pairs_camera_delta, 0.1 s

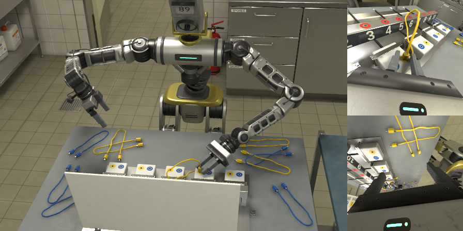R -286 3 1833, 50 70 51, -3 -57 82, 110. L 112 213 1755, -77 62 -15, -53 -48 70, 28. Base. Camera 1240, -4 -82 -57

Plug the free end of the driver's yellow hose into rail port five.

R: position x=+0 y=+0 z=+0 | L: position x=+1 y=-2 z=+0 | base forward=+0 left=+0 turn_left=+0.0
